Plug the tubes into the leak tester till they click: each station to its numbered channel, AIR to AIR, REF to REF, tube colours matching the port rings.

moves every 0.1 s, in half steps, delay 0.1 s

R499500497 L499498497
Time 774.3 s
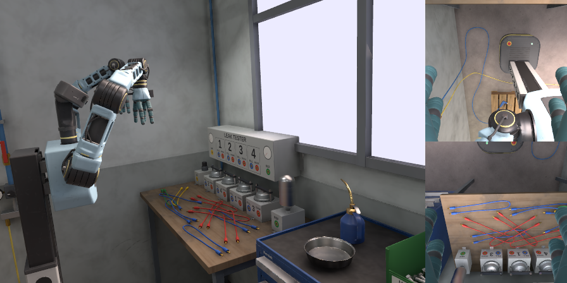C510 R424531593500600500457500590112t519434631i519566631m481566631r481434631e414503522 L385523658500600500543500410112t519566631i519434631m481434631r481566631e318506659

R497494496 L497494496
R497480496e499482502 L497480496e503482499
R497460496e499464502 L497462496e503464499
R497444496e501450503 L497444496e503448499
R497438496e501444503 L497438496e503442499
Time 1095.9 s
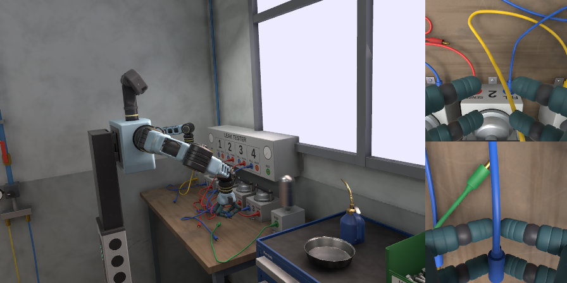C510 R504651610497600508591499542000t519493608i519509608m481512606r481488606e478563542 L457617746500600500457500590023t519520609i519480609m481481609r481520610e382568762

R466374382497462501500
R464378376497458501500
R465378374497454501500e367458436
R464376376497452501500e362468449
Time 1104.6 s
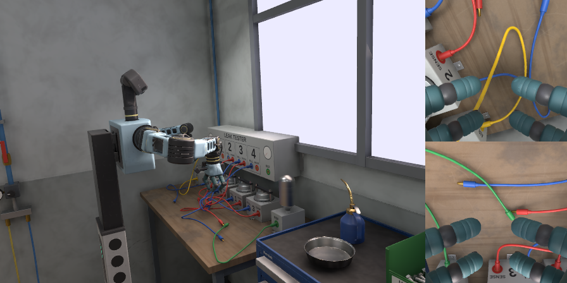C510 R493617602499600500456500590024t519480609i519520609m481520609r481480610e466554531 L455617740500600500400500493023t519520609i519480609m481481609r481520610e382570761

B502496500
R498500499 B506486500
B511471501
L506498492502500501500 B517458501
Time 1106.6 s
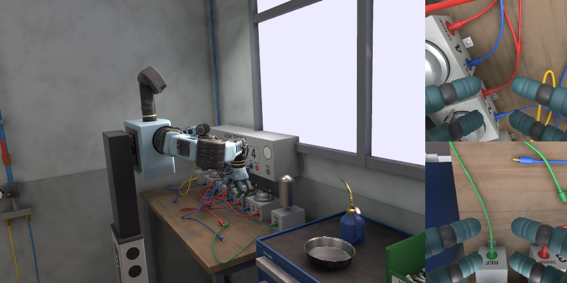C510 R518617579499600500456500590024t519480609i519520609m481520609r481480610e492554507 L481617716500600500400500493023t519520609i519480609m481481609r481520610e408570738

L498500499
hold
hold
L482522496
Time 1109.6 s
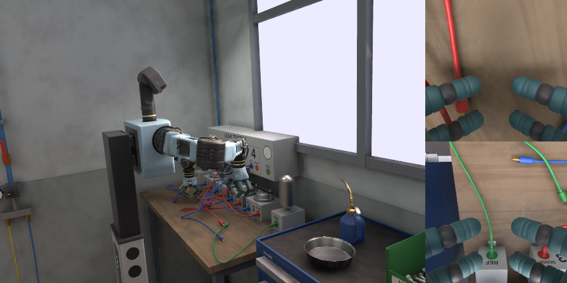C510 R519617578499600500456500590024t519480609i519520609m481520609r481480610e492554507 L457662708500600500400500491023t519520609i519480609m481481609r481520610e391576735

L532516502
L537508502
L539502503
L537502502501500498500
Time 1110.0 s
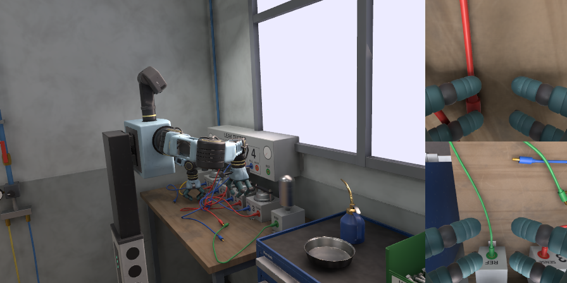C510 R519617579499600500456500590024t519480609i519520609m481520609r481480610e492554507 L462666709500600500400500491023t519520609i519480609m481481609r481520610e395580733

L528510502
L519520502
L511528501
L504530500m500499500e513510495
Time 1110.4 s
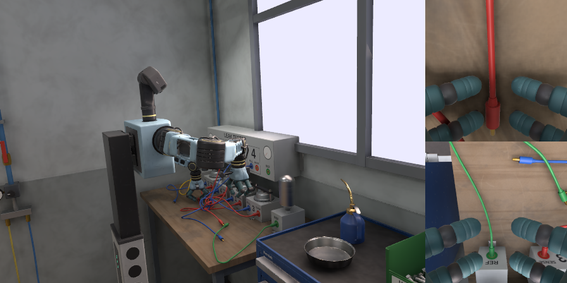C510 R519617578499600500456500590024t519480609i519520609m481520609r481480610e492554507 L466667709500600500400500491023t519520609i519480609m481481609r481520610e399583732

hold
hold
L499508502
hold
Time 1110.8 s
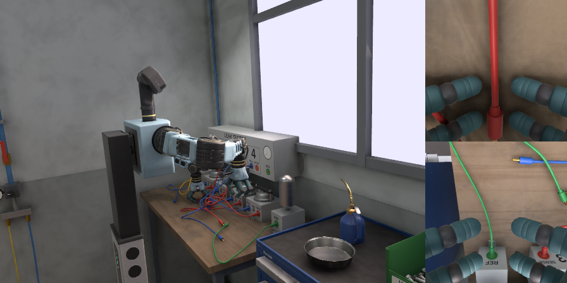C510 R518617578500600500456500590024t519480609i519520609m481520609r481480610e492554507 L467670709501600501400501491023t519520609i519481609m481480609r481520609e400584732

hold
hold
Lt500495500i500505500m500505500r500495500
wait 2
Lt500496501i500504501m500505501r500496501
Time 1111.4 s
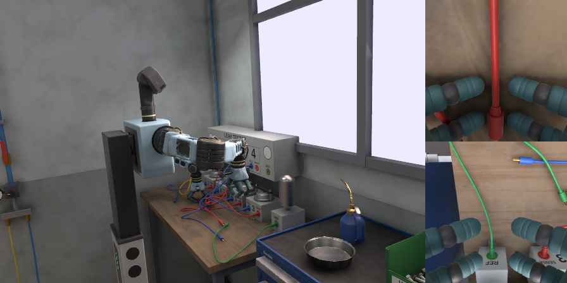C510 R519618578499600500456500590024t519480609i519520609m481520609r481480610e492554507 L467670709501600501400501491016t519516608i519484609m481482609r481517608e400584732

Lt500496501i500504501r500496501
Lt500496501i500504501m500504501r500496501
Lt500496500i500505500m500499500r500501500
L496508498t500495500i500505500
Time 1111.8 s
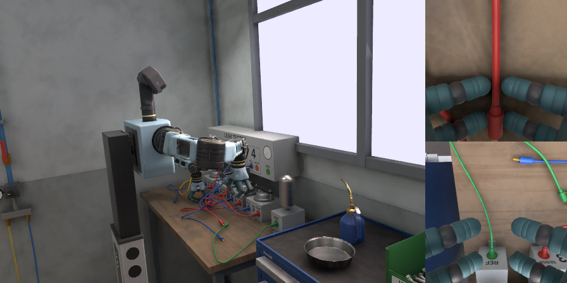C510 R519617578499600500456500590024t519480609i519520609m481520609r481480610e492554507 L467670709501600501400502491007t519511609i519488609m481485609r481513609e400584732

Lt500495500i500505500r500502500
hold
Lt500497498i500506496m500506497r500494497
Lt500490491i500517486m500518487r500482487
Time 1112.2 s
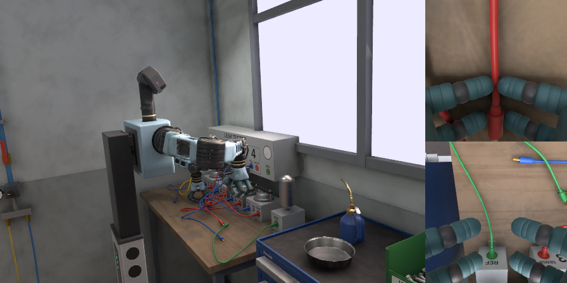C510 R519617578499600500456500590024t519480609i519520609m481520609r481480610e492554507 L467670709501600500400501491002t519508609i519490609m481484609r481515609e400584732

Lt500484484i500524474m500524476r500476476
Lt500483482i500525471m500524474r500476474
Lt500483483i500524472m500523475
Li500524473m500523476r500477475
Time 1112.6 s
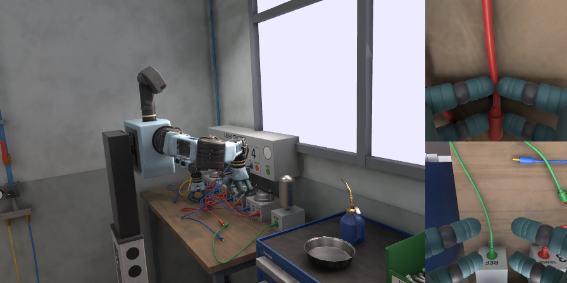C510 R519618578499600500456500590024t519480609i519520609m481520609r481480610e492554507 L467670709501600500400501491000t519508608i519491608m481488607r481511607e400584732

Lt500484484
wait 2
L494468499
L494430499
L489386499501508503500
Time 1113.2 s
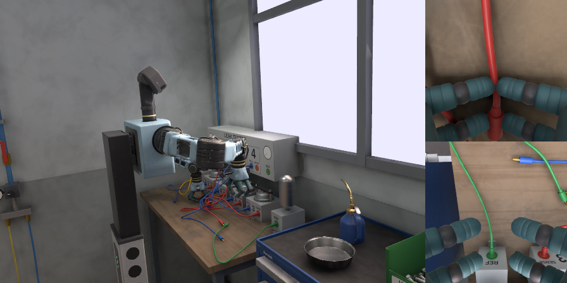C510 R519618578499600500456500590024t519480609i519520609m481520609r481480610e492554507 L467668709501600500400501491000t519508608i519491608m481488607r481511607e400584732

L481358498500516500500
L469344496500526500500
L465338490500532500500
L485342475501538503500
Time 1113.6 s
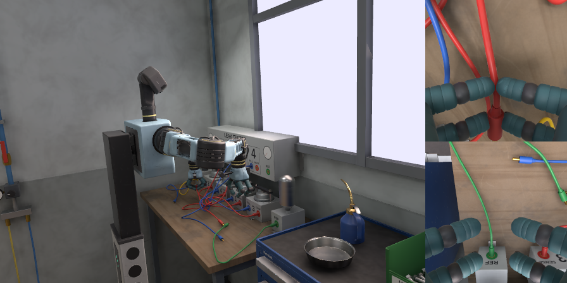C510 R519617579499600500456500590024t519480609i519520609m481520609r481480610e492554507 L465647709502600501400502499000t519508608i519491608m481488607r481511607e395575736

L517348460501542503500
L553362446501548503500
L582372437501550503500
L597382429501552503500e648526487
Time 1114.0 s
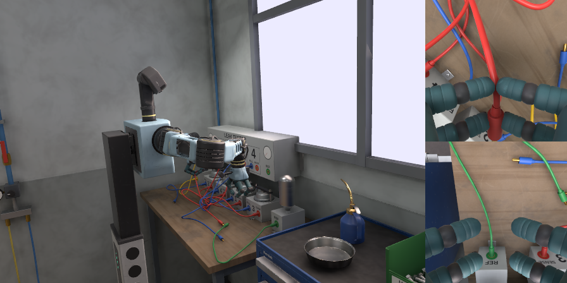C510 R518617579499600500456500590024t519480609i519520609m481520609r481480610e492554507 L468625703501600501402501521000t519508608i519491608m481488607r481511607e397570737

L605390422500554500500e658504481
L609402413500556500500e663466475
L611418405500556500500e662442463
L611442394501554498500e657440447
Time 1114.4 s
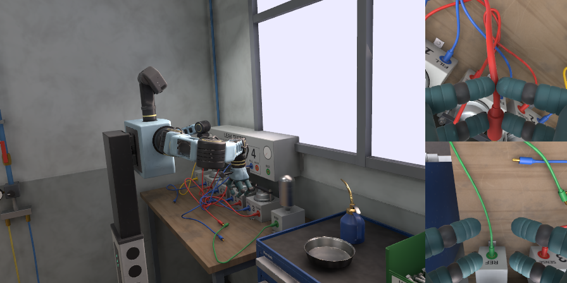C510 R519617579499600500456500590024t519480609i519520609m481520609r481480610e492554507 L484608691501600501412501548000t519508608i519491608m481488607r481511607e420572735

L611464385501552498500e648458428
L609486377501550498500e636476412
L607502372501548498500
L606510369499546497500
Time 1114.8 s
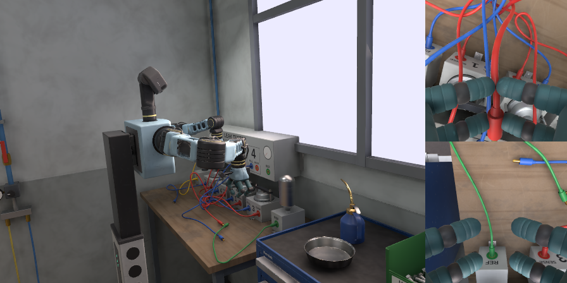C510 R519617578500600500456500590024t519480609i519520609m481520609r481480610e492554507 L502603674500600501429499571000t519508608i519491608m481488607r481511607e444564726

L605514371499542497500
L607518381499538497500
L606524396499530497500
L598534430498522495500
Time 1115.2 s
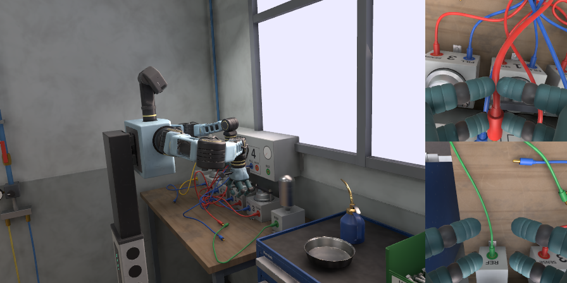C510 R519618578499600500456500590024t519480609i519520609m481520609r481480610e492554507 L519605654500600502447499585000t519508608i519492608m481488607r481511607e462563707

L586538464498514495500
L558530490
L530518501
hold
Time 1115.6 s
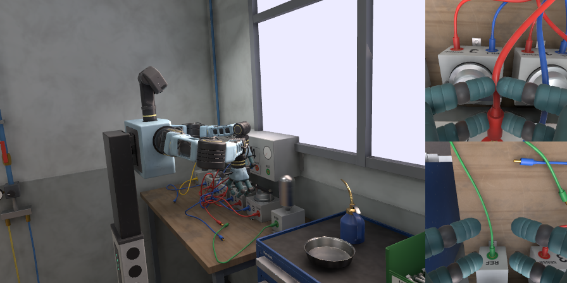C510 R519618578499600500456500590024t519480609i519520609m481520609r481480610e492554507 L532610647501600501454499589000t519508608i519492608m481488607r481511607e469562692

hold
hold
hold
L502502501
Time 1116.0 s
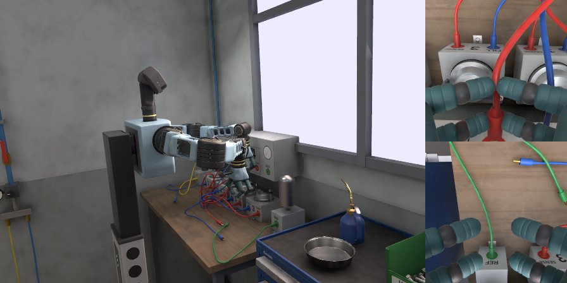C510 R519617578499600500456500590024t519480609i519520609m481520609r481480610e492554507 L533611648502600501454500589000t519508608i519492608m481488607r481511607e469562691

L504504502500498500500
L505508503501498498500
L507508503
L509506504501498498500
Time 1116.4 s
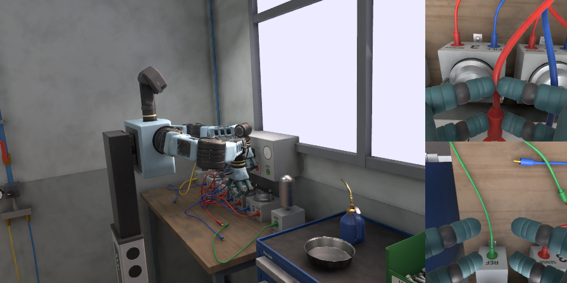C510 R519618578499600500456500590024t519480609i519520609m481520609r481480610e492554507 L534612648503600501454500589000t519508608i519492608m481488607r481511607e469562690

L510502507
L514500509
L515498510
L515498510
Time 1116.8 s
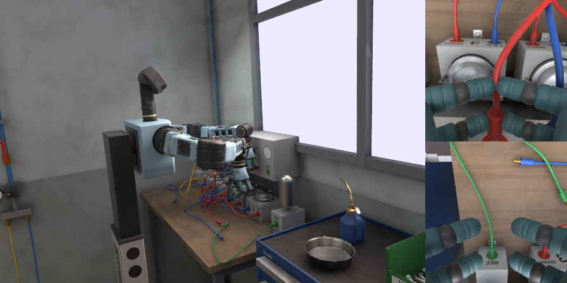C510 R519618578499600500456500590024t519480609i519520609m481520609r481480610e492554507 L536613649503600502453500588000t519508608i519492608m481488607r481511607e469562689

L515498510
L515498510499500497500
L519500511
L523500513502500496500
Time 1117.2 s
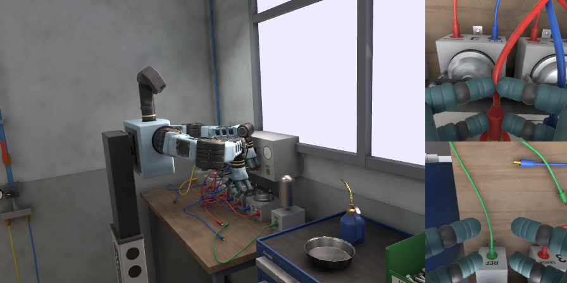C510 R518617578500600500456500590024t519480609i519520609m481520609r481480610e492554507 L538612650504600502453500588000t519508608i519492608m481488607r481511607e470562687

L523500513
L524500514
L526500515
L525502517
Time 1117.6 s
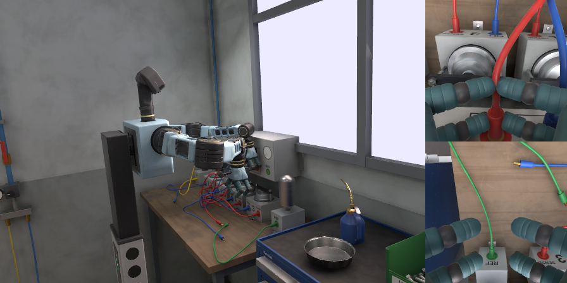C510 R517617578500600500456500590024t519480609i519520609m481520609r481480610e492554507 L539612650505600502453500588000t519508608i519492608m481488607r481511607e470561686

L525502517
hold
hold
hold
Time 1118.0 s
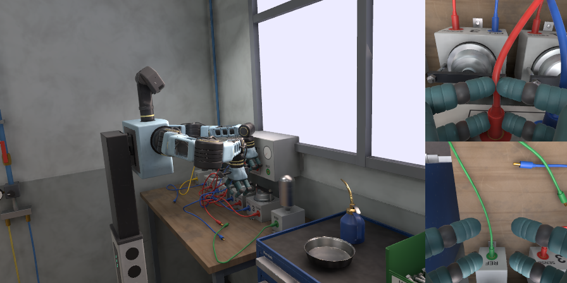C510 R517617578500600500456500590024t519480609i519520609m481520609r481480610e492554507 L540612651506600503453500588000t519508608i519492608m481488607r481511607e470561685

hold
R499528530499496502500
R489554555499488502500
R477582584499472502500
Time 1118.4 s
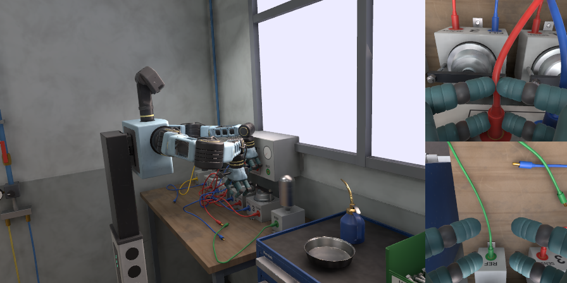C510 R517619579500600500455500589024t519480609i519520609m481520609r481480610e493554508 L540612651506600503453500588000t519508608i519492608m481488607r481511608e471561685

R469596601500454500500
R464606611500438500500
R462610615500428500500
R462610615502428501500
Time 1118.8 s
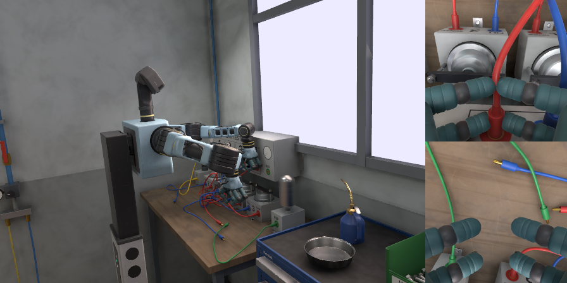C510 R511633594500600499435500576024t519480609i519520609m481520609r481480610e505562518 L540612651506600503453500588000t519508608i519492608m481488607r481511608e471561685

R462608610502434501500e551570614
R465598599502450501500
R472582584503468499500
R483556558
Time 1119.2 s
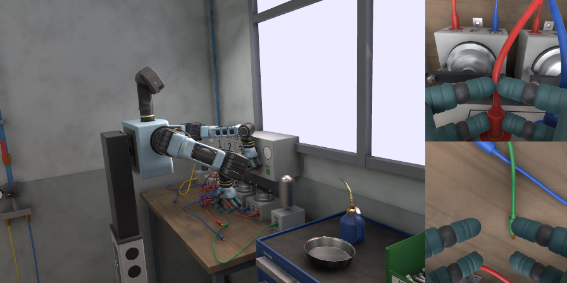C510 R505649610499600499414500551024t519480609i519520609m481520609r481480610e514573536 L540612651506600503453500588000t519508608i519492608m481488607r481511608e471561685

hold
hold
hold
hold
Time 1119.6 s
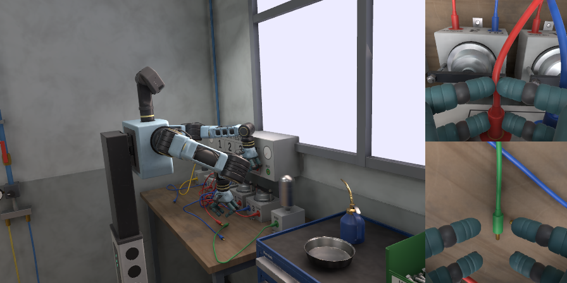C510 R502654615500600500412500547024t519480609i519520609m481520609r481480610e515578544 L540612651506600503453500588000t519508608i519492608m481488607r481511608e471561685

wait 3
R511504505
R515506505
R517506506
R515506505
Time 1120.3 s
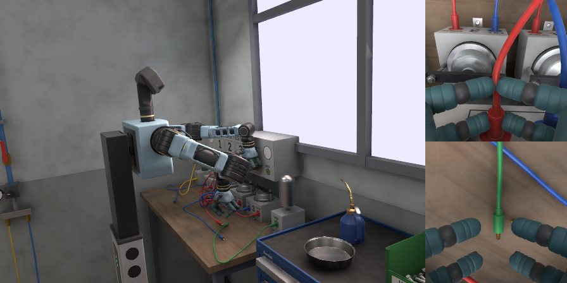C510 R503654616500600500412500547024t519480609i519520609m481520609r481480610e515578544 L540612651506600503453500588000t519508608i519492608m481488607r481511608e471561685

hold
hold
hold
R501524498497500501500
R495544491496502503500
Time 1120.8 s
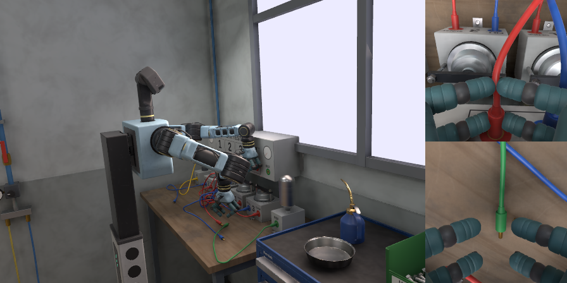C510 R504654616500600500412500547024t519480609i519520609m481520609r481480610e515578544 L540612651506600503453500588000t519508608i519492608m481488607r481511608e471561685

R490560484
R489566481496504503500
R494564486
R499558493
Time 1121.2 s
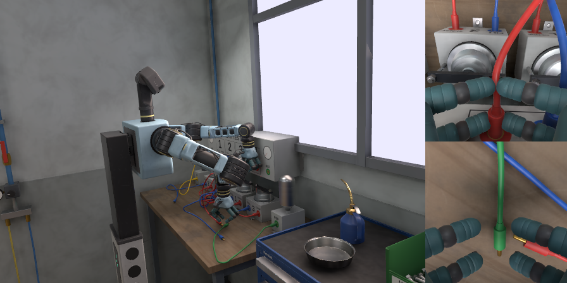C510 R502662614499600499412500548024t519480609i519520609m481520609r481480610e514581544 L540612651506600503453500588000t519508608i519492608m481488607r481511608e471561685

R504548497
R504538500499500502500
R505524503
hold
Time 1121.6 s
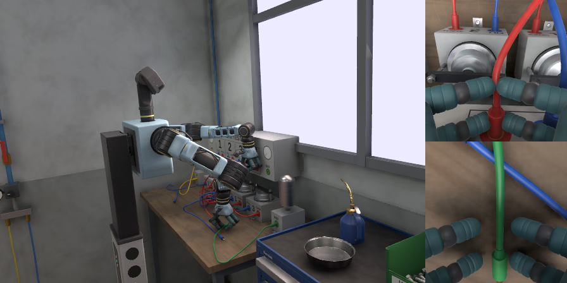C510 R501669612499600498413500549024t519480609i519520609m481520609r481480609e513584545 L540612651506600503453500588000t519508608i519492608m481488607r481511608e471561685

Rt500505500i500495500m500496501r500504501
hold
Rt500505500i500495500m500496501
R506512501t500505500i500495500m500496501r500504501
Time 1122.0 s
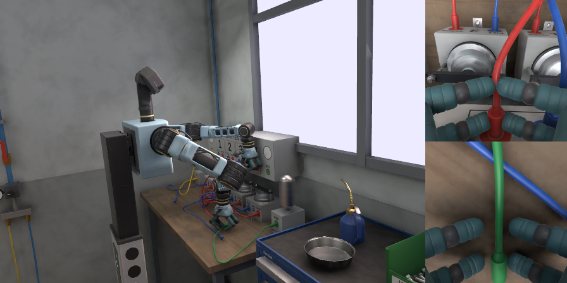C510 R501670613499600499413500549017t519484609i519517609m481517608r481483608e513584545 L540612651506600503454500589000t519508608i519492608m481488607r481511607e471561684

Rt500504501i500496501
Rt500504501i500496501m500497502r500503502
Rt500504501i500496501m500502502r500498502
Rt500505500i500496500
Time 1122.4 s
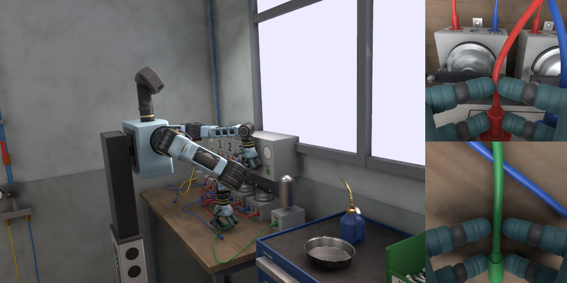C510 R501670613499600498413500549007t519489609i519512609m481514608r481486608e513584545 L540612651506600503454500589000t519508608i519492608m481488607r481511607e471561684

Rt500505500i500495500
Rt499500500i500499500m500500501r500500501
Rt500507494i500488491m500489493r500511493
Rt500513487i500480480m500480483r500520483
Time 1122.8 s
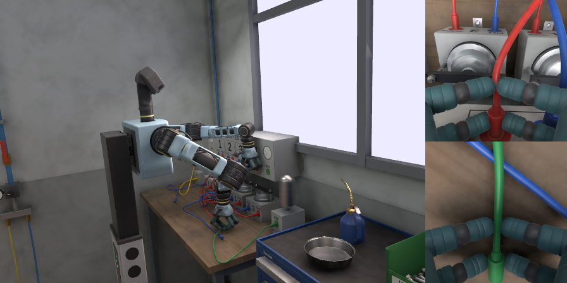C510 R501670612499600498413500549003t519491609i519511609m481514608r481485608e513584545 L540612651506600503454500589000t519508608i519492608m481488607r481511608e471561684

Rt500517482i500475472m500476475r500524475
Rt500517483i500476473m500477476
Rt500516484i500476474m500478477r500522477
Rt500516485i500477475m500478478r500522478
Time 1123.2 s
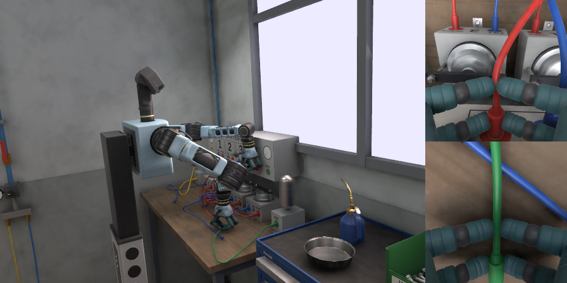C510 R501670612499600498413500549001t519492607i519509607m481512606r481488606e513584545 L540612651506600503454500589000t519508608i519492608m481488607r481511608e471561684

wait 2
R509472500 L506502505t500486486i500522477m500521479r500478478
R515434496499504502500 L496502500t500495493i500511489m500512490r500488489e497496514
R532394484500512500500 L492502498t500507500i500495499m500498500r500502499
R549376468501520498500 Lt500511501i500489501m500492502r500508501
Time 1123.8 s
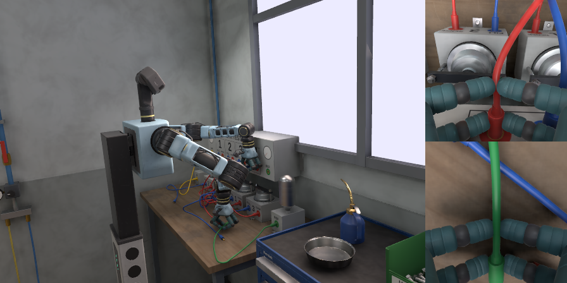C510 R501667612499600498413500549001t519492607i519509607m481512606r481488606e513583544 L540612651506600503453500588000t519508608i519492608m481488607r481512608e470561686

R566372447502530496500 L492500498t500512502i500487502m500491502r500508502
R577376433504536497500 L489496495t500510502m500492502r500508502
R587382422504542497500 L483488494t500503501i500496501m500497501r500503501
R593386418504544497500 L479476492t500499500
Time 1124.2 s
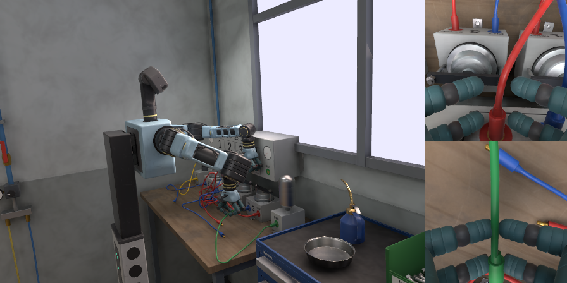C510 R511648606499600500420500560001t519492607i519509607m481512606r481488606e512572532 L540613651505600503453500588023t519521609i519481608m481480609r481519609e470561687

R595388419502546496500 L469454485m500501500r500499500
R597390420503546495500 L459436474499502502500
R597392420503544495500 L440438444497516505500
R593396423503538495500 L422456418496532509500
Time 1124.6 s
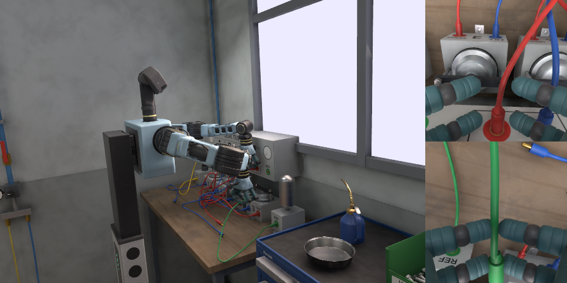C510 R526631593501600502437500577001t519492607i519509607m481512606r481488606e506562520 L536607648505600502453500588024t519520609i519480609m481480609r481520609e470559689

R583408429502530496500 L407490397495552515500
R568424442499522497500 L402524395494568522500
R545448462499514497500 L403556406494580526500e505530462
L408578424495586529500
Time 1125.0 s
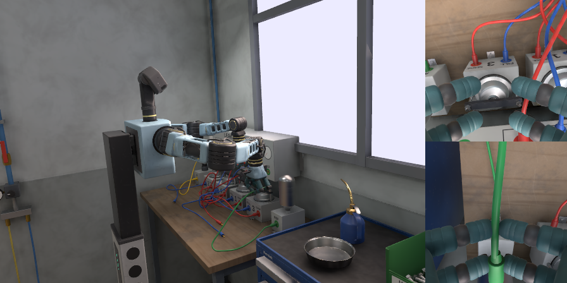C510 R540617582504600503452499588001t519492607i519509607m481512606r481488606e501557514 L524603634499600500474500597024t519520609i519480609m481480609r481520609e470560687

L413596442499590529500
L416606457502590528500
L419616470505590527500
R497498501 L420624481507588526500
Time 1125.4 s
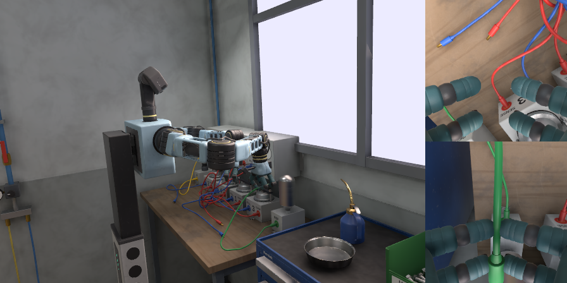C510 R543613579505600502455500589001t519492607i519509607m481512606r481488606e500556513 L510617624485599503521500598024t519520609i519480609m481480609r481520609e470566682

L424628496509580522500
L430628511511572519500
L440616522509556513500
L451596527507538508500e488532497
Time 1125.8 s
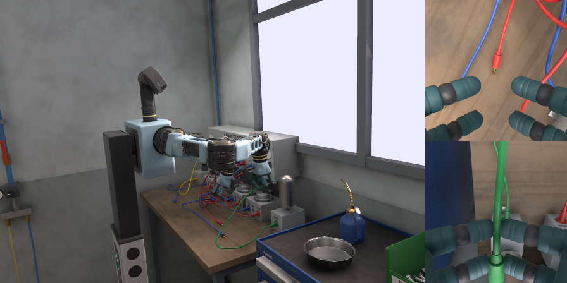C510 R543613579505600502455500589001t519492607i519509607m481512606r481488606e500556513 L499637622476596517561501579024t519520609i519480609m481480609r481520609e469574676

L467564522505522504500
hold
hold
hold
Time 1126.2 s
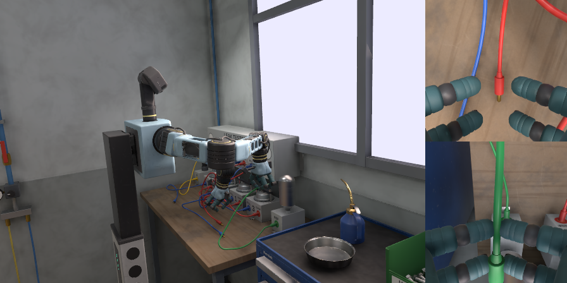C510 R543613579505600502455500589001t519492607i519509607m481512606r481488606e500556513 L493649626476594524574501568024t519520609i519480609m481480609r481520609e467579676

hold
hold
hold
hold
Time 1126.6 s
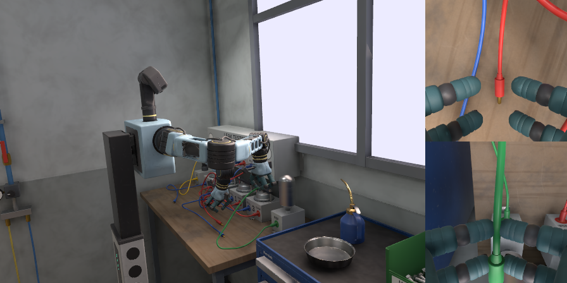C510 R543613579505600502455500589001t519492607i519509607m481512606r481488606e500556513 L493649626476594524574501567024t519520609i519480609m481480609r481520609e467579676

R496498500
R491496500
R489494499 L496498503
R488494501
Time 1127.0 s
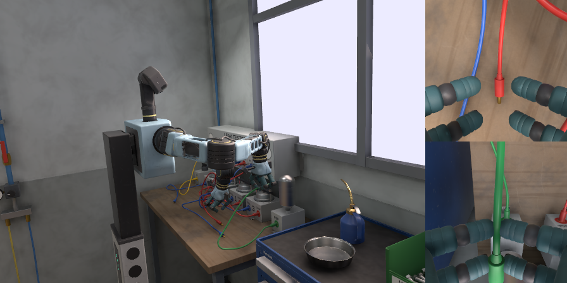C510 R543613579505600502455500589001t519492607i519509607m481512606r481488606e500556513 L493649626476594524574501567024t519520609i519480609m481480609r481520609e467579676

hold
hold
R496498500
hold
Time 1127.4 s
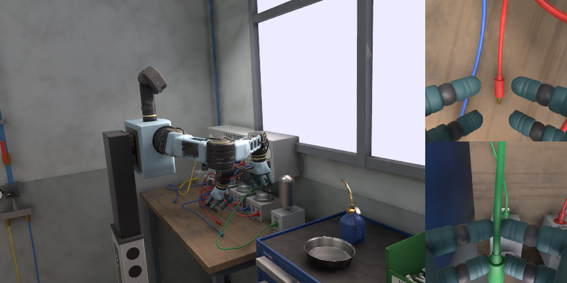C510 R542613579505600502455500589001t519492607i519509607m481512606r481488606e500555513 L493649626476594524574501567024t519520609i519480609m481480609r481520609e467579676

hold
hold
hold
hold
